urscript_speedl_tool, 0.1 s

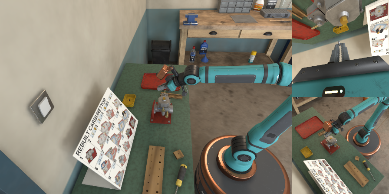R 55 681 845, -73 61 32, -40 0 -91, 8. Camera 871, -3 66 75, 100 4 0

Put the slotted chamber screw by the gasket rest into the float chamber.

speedl(in_tool([0.038, 0.037, -0.019, 0.45, -0.23, 0.29]), a=5)
rq_move(238)
